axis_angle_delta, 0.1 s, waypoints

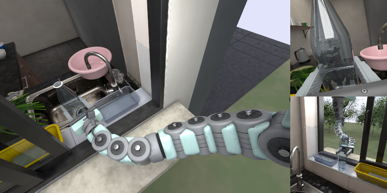R 568 561 138, 91 41 0, 41 -91 0, 66. Base. Camera 101 373 602, 62 -18 -76, -36 -93 -7

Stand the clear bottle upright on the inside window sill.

rotation: 0.70 0.40 -0.60 0.7; gripper: 8.8
base: 0.0 0.0 0.0
